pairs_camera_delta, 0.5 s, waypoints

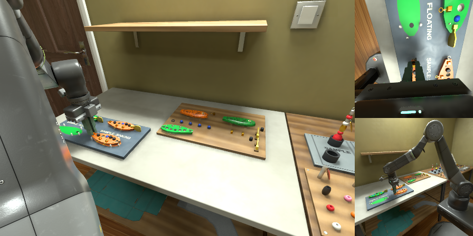R -324 49 653, 4 85 53, 38 -50 78, 7. Base. Camera 421, -3 -85 -53

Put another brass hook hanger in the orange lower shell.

position x=+0 y=+2 z=+1 grip=+15 | base forward=+0 left=+0 turn_left=+0.0
